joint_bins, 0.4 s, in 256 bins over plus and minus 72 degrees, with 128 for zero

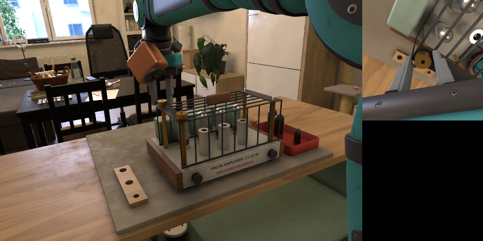R joints 25 4 90 0 86 -138, 643 -267 213, 0 0 -100, -92 -40 0, 34. Camera 146 177 399, 65 -67 -35, -73 -68 -6

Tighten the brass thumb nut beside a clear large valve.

128 128 128 128 128 127 79
